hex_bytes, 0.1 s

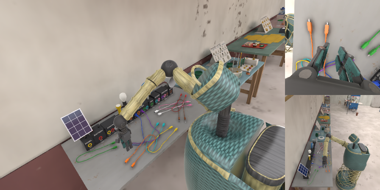R -235 896 789, 1 100 1, -68 0 73, 30. Base. Camera 976, -7 52 85, 99 14 0

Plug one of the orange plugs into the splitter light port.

8887AA83680C80B7A3BBB800800800
